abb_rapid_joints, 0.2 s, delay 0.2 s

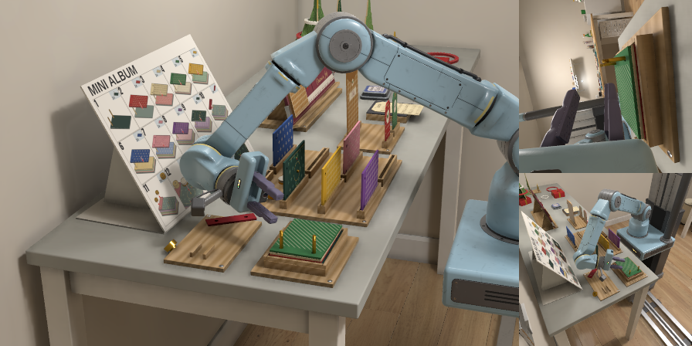R joints -18 56 7 82 10 124 75, 462 335 68, -82 54 -19, 24 2 -97, 34. Torso joints 418. Camera 22 1585 683, 32 -87 -38, -94 -34 -2
MoveAbsJ [-18.3,56.1,7.1,81.5,9.6,124.3,75.4], vmax, fine, tool0;
g_MoveTo 34.0;
Set_torso [417.9];

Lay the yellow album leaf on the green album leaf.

MoveAbsJ [-16.0,41.0,3.4,90.1,8.3,116.6,72.0], vmax, fine, tool0;
